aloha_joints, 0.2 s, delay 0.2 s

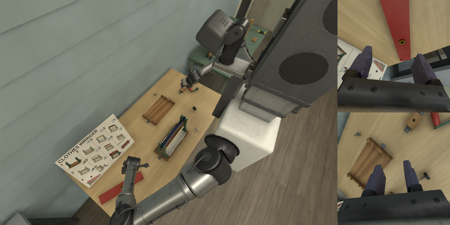R joints 54 71 -93 119 -148 62 115, 416 -384 230, 39 -16 -91, -69 -70 -18, 38. L joints 49 57 -96 102 38 -67 103, 405 373 124, 16 27 -95, -63 77 12, 78. Torso joints 652. Base. Camera 120 449 1203, 24 -48 -85, -86 -51 4
[0.857, 1.001, -1.674, 1.787, 0.656, -1.172, 1.806, 0.83, 0.951, 1.236, -1.629, 2.079, -2.587, 1.082, 2.006, 0.40, 0.652, 0.000, 0.000, 0.000]

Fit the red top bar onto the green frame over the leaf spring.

[0.762, 0.996, -1.607, 1.620, 0.632, -1.058, 2.005, 0.83, 0.951, 1.237, -1.629, 2.079, -2.587, 1.082, 2.006, 0.40, 0.652, 0.000, 0.000, 0.000]
